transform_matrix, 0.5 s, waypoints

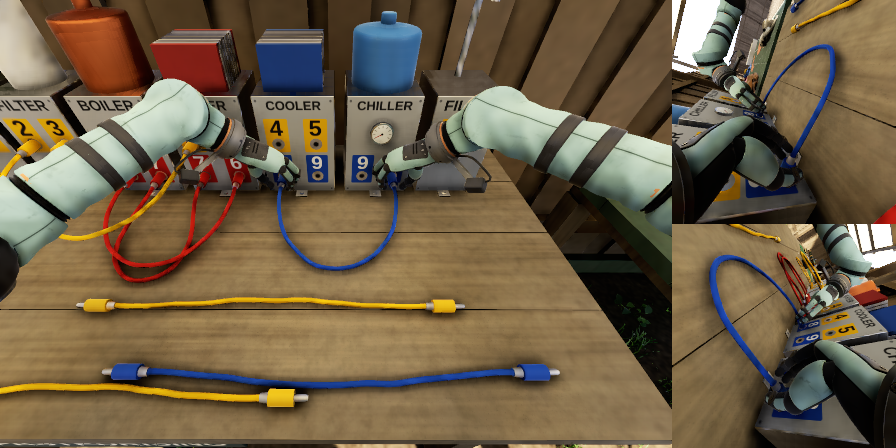R 696 -112 47, 37 3 -93, 11 99 7, 23, tips 13 22 104, 18 57 106, 4 57 105. L 697 111 45, 36 -9 -93, 10 99 -6, 23, tips 13 -22 104, 18 -57 105, 3 -57 105. Base. Head 0 27. Camera 253 0 389, 70 0 -72, 0 -100 0
right matrix: -0.924 0.107 0.366 0.696 0.126 0.992 0.027 -0.112 -0.360 0.071 -0.930 0.047; gripper: 0.023; thumb: 0.013 0.022 0.104; index: 0.018 0.057 0.106; middle: 0.004 0.057 0.105
left matrix: -0.928 0.095 0.361 0.697 0.067 0.994 -0.091 0.111 -0.367 -0.061 -0.928 0.045; gripper: 0.023; thumb: 0.013 -0.022 0.104; index: 0.018 -0.057 0.105; middle: 0.003 -0.057 0.105
base: 0.000 0.000 0.000
head: 0.001 0.473

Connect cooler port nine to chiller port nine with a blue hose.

right matrix: -0.821 0.408 0.400 0.602 0.410 0.908 -0.086 -0.148 -0.398 0.094 -0.912 0.149; gripper: 0.022; index: 0.018 0.057 0.105
left matrix: -0.825 -0.446 0.348 0.601 -0.440 0.892 0.102 0.153 -0.356 -0.069 -0.932 0.147; gripper: 0.022; thumb: 0.012 -0.022 0.105
head: 0.002 0.474
